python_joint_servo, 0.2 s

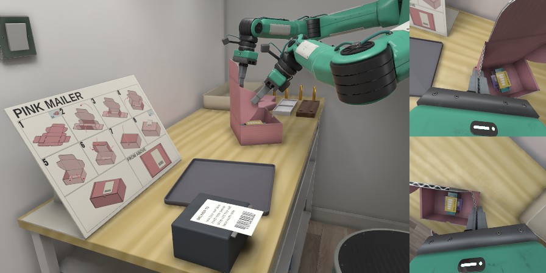R joints 75 33 -76 87 74 -82 16, 691 -145 181, 18 14 -97, 59 -81 -1, 2. L joints 67 34 -82 115 30 -82 77, 612 83 164, 66 -7 -75, -8 -100 2, 2. Torso joints 682. Base. Camera 545 1101 407, 22 -91 -34, -97 -22 -4
right.servo_j([1.314, 0.580, -1.329, 1.519, 1.296, -1.427, 0.273])
right.gripper.move(0.002)
left.servo_j([1.161, 0.593, -1.434, 2.014, 0.526, -1.427, 1.343])
left.gripper.move(0.002)
torso.move(0.682)
base.move(0.000, 0.000, 0.000)

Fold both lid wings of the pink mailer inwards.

right.servo_j([1.312, 0.564, -1.333, 1.537, 1.246, -1.456, 0.470])
right.gripper.move(0.000)
left.servo_j([1.149, 0.514, -1.419, 1.972, 0.503, -1.570, 1.464])
left.gripper.move(0.000)
